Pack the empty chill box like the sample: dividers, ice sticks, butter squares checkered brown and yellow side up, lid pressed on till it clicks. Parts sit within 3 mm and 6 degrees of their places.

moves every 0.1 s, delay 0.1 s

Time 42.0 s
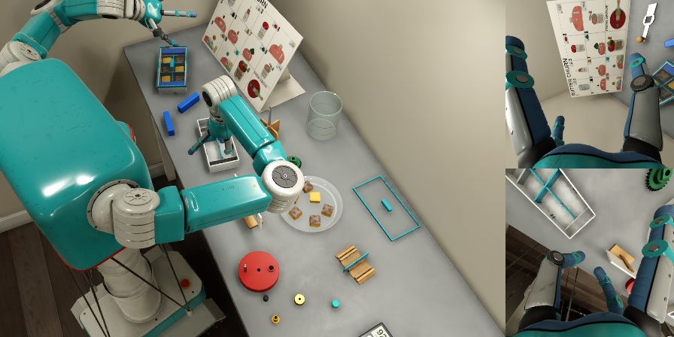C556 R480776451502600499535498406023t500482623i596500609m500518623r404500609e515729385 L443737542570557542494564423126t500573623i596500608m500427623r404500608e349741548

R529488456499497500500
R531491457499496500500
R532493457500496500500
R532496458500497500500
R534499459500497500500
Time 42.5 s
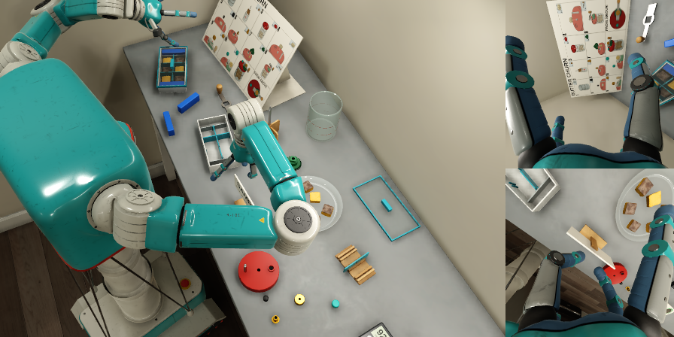C556 R496771429501600499540499408023t500482623i596500609m500518623r404500609e518724361 L443737542570557542494564423126t500573623i596500608m500427623r404500608e349741548

R535501460500497500500
R537503461500497500500
R537506463500497500500
R537509464500497500500
R538511465499497500500
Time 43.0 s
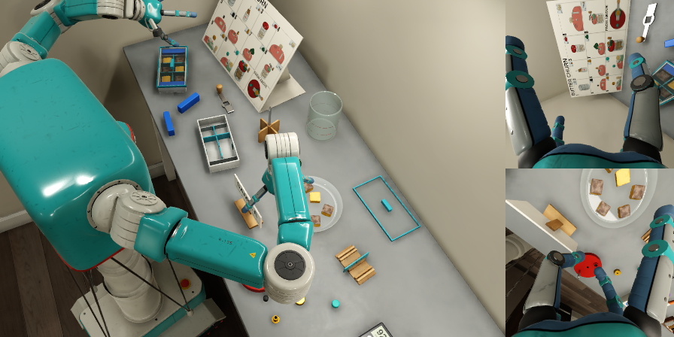C556 R516773408500600500545499411023t500482623i596500609m500518623r404500609e512718335 L443737541570557542494564423126t500573623i596500608m500427623r404500608e349741548

R539514467499497500500
R539518469500497499500
R539520471500497499500
R539523474500497500500
R539526476500497500500
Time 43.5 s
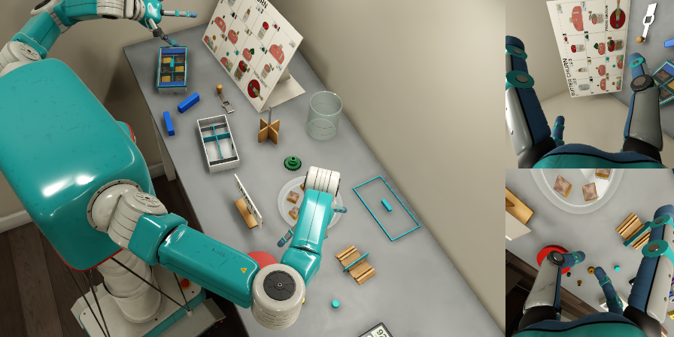C556 R537782390500600499550499413023t500482623i596500609m500518623r404500609e507717325 L443737541570557542494564423126t500573623i596500608m500427623r404500608e349741548

R538529479500496500500
R538532483501496499500
R532530487500497499500
R524524491500497500500
R515514496
